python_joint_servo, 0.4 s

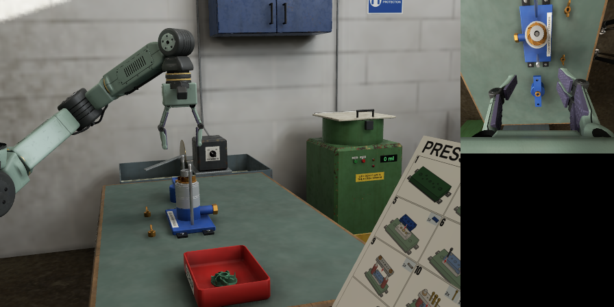R joints -56 114 64 86 65 115 49, 693 62 190, 0 0 -100, -100 1 0, 74. Torso joints 551. Base. Camera 582 -1113 370, 19 96 -18, 98 -20 -3
arm.servo_j([-0.979, 1.987, 1.116, 1.509, 1.139, 2.008, 0.855])
arm.gripper.move(0.074)
torso.move(0.551)
base.move(0.000, 0.000, 0.000)

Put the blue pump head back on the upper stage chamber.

arm.servo_j([-1.126, 1.977, 1.151, 1.453, 1.182, 2.003, 1.051])
